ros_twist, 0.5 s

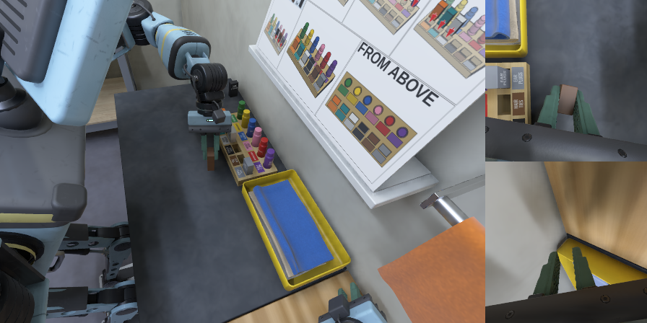R 656 -385 866, 62 49 -61, -71 0 -71, 20. L 470 46 903, -11 -41 -90, -97 23 1, 19. Base. Camera 348 -407 1440, 29 58 -77, 93 -35 9

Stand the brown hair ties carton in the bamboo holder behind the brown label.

right_twist: {linear: {x: 0.000, y: 0.000, z: 0.000}, angular: {x: 0.00, y: 0.00, z: 0.00}}
right_gripper: {position: 0.020}
left_twist: {linear: {x: 0.114, y: 0.031, z: -0.003}, angular: {x: 0.00, y: 0.01, z: 0.43}}
left_gripper: {position: 0.016}
cmd_vel: {linear: {x: 0.000, y: 0.000}, angular: {z: 0.000}}
